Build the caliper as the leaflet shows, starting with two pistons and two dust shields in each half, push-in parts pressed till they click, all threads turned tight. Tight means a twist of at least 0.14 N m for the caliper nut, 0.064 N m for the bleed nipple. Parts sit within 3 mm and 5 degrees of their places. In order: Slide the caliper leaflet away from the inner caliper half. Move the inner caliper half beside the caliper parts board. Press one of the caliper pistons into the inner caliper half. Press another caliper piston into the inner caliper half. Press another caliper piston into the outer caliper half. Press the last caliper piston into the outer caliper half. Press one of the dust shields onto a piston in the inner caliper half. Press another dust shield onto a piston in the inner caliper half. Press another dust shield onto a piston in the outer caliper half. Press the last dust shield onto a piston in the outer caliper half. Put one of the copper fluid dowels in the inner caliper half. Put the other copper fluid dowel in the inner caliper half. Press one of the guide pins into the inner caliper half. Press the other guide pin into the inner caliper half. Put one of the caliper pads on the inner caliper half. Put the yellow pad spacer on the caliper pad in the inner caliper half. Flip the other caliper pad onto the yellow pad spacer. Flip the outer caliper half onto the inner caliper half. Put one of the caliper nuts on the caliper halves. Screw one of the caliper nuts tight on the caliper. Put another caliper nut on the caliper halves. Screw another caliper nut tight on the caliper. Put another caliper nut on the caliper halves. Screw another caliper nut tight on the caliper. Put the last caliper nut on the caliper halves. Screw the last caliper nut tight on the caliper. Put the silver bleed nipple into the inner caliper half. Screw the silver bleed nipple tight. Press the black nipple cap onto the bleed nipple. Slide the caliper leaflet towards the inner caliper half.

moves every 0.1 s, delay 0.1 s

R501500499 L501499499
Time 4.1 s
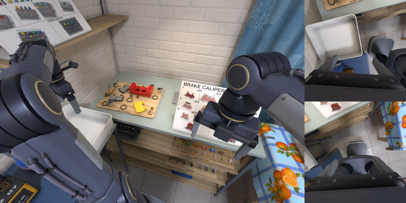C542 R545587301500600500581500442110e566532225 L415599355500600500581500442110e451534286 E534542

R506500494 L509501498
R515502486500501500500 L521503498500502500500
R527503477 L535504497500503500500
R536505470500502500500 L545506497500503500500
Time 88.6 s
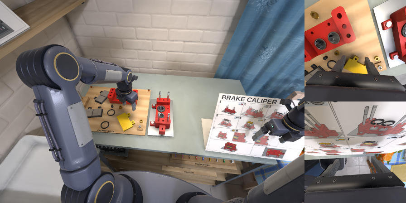C550 R624636308500600500599500489100e575534264 L464654369500600500582500442060e441545313 E512550

L447504499
L451504499
L464508499
L479511499
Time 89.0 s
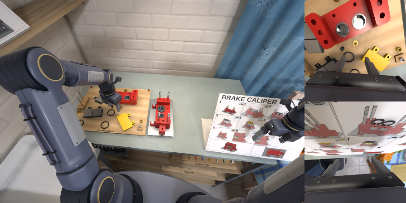C550 R624636308500600500599500489100e575534264 L443656370500600500582500443060e434546311 E512550

L491509499
hold
hold
L500500499
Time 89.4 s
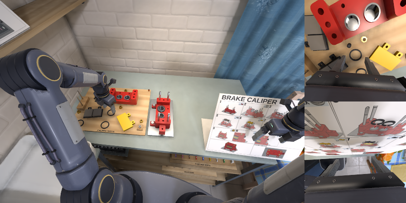C550 R624636308500600500599500489100e575534264 L440659370500600500582500443060e433547312 E512550

L500501499
L500507499
L501514498
L501517498
L500516499
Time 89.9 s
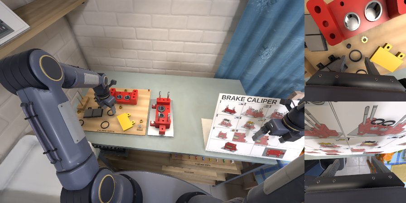C550 R624636308500600500599500489100e575534264 L440664369500600500582500443060e433549315 E512550

L500510499
hold
hold
L500499500500500500460
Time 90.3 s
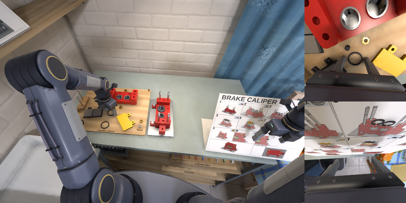C550 R624636308500600500599500489100e575534264 L440666369500600500582500443060e433550317 E512550

L500499500500500500460
L500499499500500500460
L500499499500500500460
L500499499500500500490
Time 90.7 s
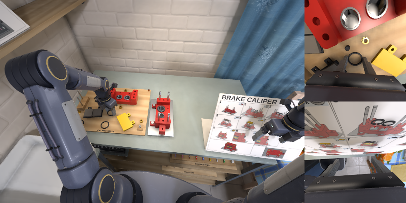C550 R624636308500600500599500489100e575534264 L440666370500600500582500443046e434550317 E512550

L500500499500500500490
L500500499501500500490
hold
L499499499500500500500
hold
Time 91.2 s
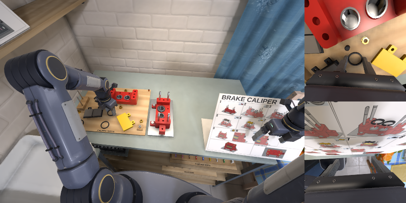C550 R624636308500600500599500489100e575534264 L440666369500600500582500443046e433550317 E512550

hold
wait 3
L501500499
hold
hold
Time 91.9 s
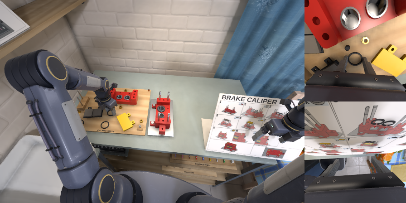C550 R624636308500600500599500489100e575534264 L440666369500600500582500443046e434550317 E512550

hold
L504490499500498500500
L511482498500496500500
L526481495500492500500
L541485492500489500500
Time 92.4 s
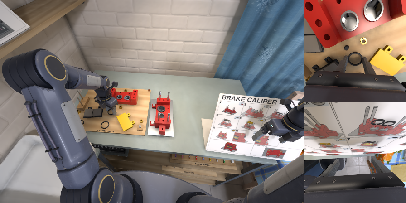C550 R624636308500600500599500489100e575534264 L443662369500600500584500446046e436547314 E512550

L550487491500487500500
L553487491500487500500
L551487491500487500500
L552487491500487499500
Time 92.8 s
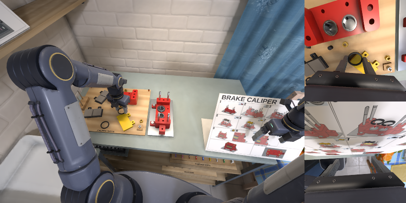C550 R624636308500600500599500489100e575534264 L463657365500600500592500462046e446543312 E512550

L552487491500487499500
L552487491500487500500
L553486491500487500500
L552487491500487500500
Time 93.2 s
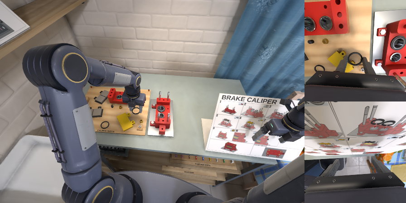C550 R624636308500600500599500489100e575534264 L485651361500600500598500480046e456541310 E512550

L551487490500486499500
L551488491500486499500
L546496492500488499500e532504498
L538506493500489500500e531507501
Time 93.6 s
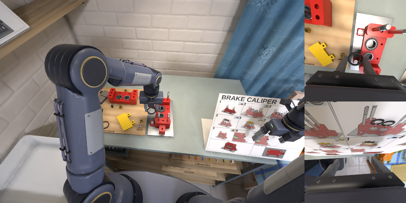C550 R624636308500600500599500489100e575534264 L508647357500600500600500501046e468542308 E512550

L522516496500492500500
L507519499500496499500
L499514499500498499500
L499505499
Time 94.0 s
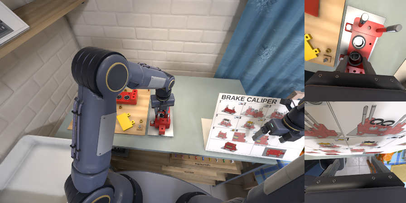C550 R624636308500600500599500489100e575534264 L514653356500600499600500509046e474544310 E512550

L499500499
hold
hold
L499503501494501499500
L499506502489501498500
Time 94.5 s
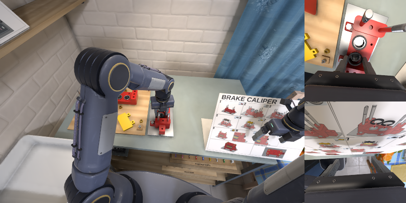C550 R624636308500600500599500489100e575534264 L514653356500600499600500509046e474545311 E512550

L498507502490500499500
L498504500
hold
L500500497
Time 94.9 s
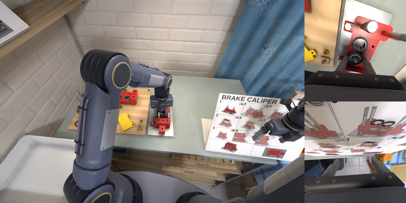C550 R624636308500600500599500489100e575534264 L514656356501599488600500509046e474549316 E512550

L500500497
L500500497501500500500
L499501499505500500500
L499502499508500500500
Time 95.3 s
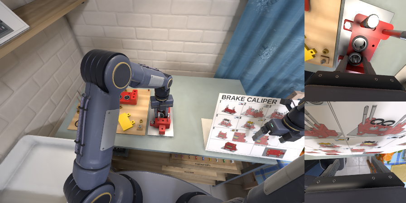C550 R624636308500600500599500489100e575534264 L514656356501600491600500508046e475548314 E512550

L499501499506500500500
hold
hold
L499499499500500500500
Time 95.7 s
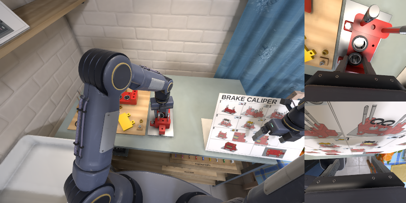C550 R624636308500600500599500489100e575534264 L514657356501600496600499508046e475547313 E512550

hold
L499500499501500500500
L499502500502500500500
L500502500503500500500
L500503500
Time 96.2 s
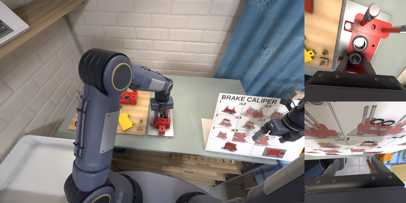C550 R624636308500600500599500489100e575534264 L514657356501600499600499508046e476546312 E512550

L499503499502500500510
L499503499501500500508
hold
hold
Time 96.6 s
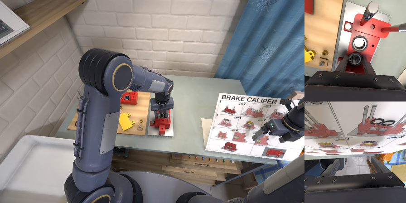C550 R624636308500600500599500489100e575534264 L514658356500600500600499508056e476546312 E512550

L499501500
hold
L499498500
L499492500
L499490499
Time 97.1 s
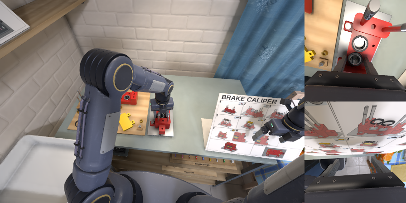C550 R624636308500600500599500489100e575534264 L514657356500600500600500508054e476546311 E512550

L499493499
hold
hold
L499499499500500500487
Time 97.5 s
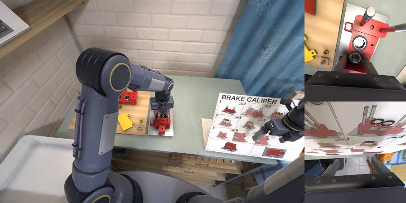C550 R624636308500600500599500489100e575534264 L514655356501600500600499508054e475545310 E512550

hold
hold
hold
hold
hold
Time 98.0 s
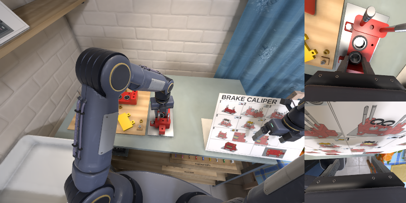C550 R624636308500600500599500489100e575534264 L514655356501600500600499508041e475545310 E512550

L500501499
L500505499
L499510499
L499513500
L499516500
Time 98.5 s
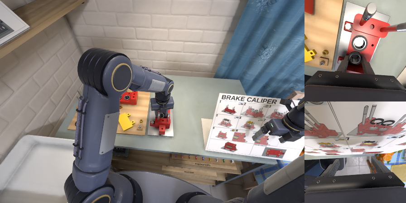C550 R624636308500600500599500489100e575534265 L514657356501600501600499508041e476546312 E512550

L498516500
L498516500
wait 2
L498517500
L499518500
hold
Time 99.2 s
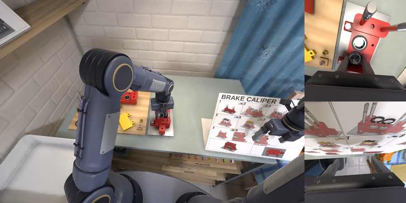C550 R624636308500600500599500489100e575535265 L515657357500600501600500508041e476546313 E512550

hold
R500500501 L499500501500500500500
hold
L500501501
hold
